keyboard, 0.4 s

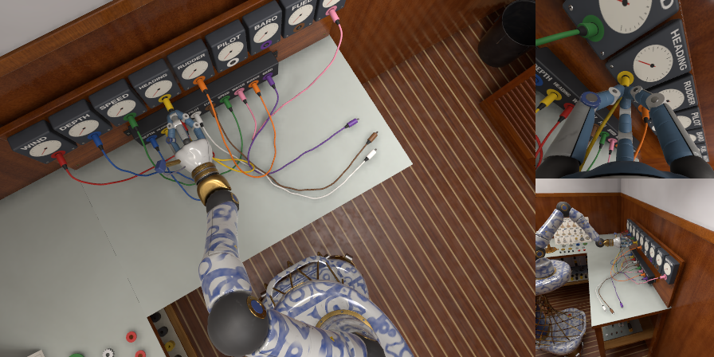R -228 941 319, -49 10 87, 74 -49 47, 0, tips 0 -8 148, 3 2 146, -7 5 149. Base. Camera 2018, 0 98 18, 100 0 0

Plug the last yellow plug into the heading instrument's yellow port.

> a3 w5
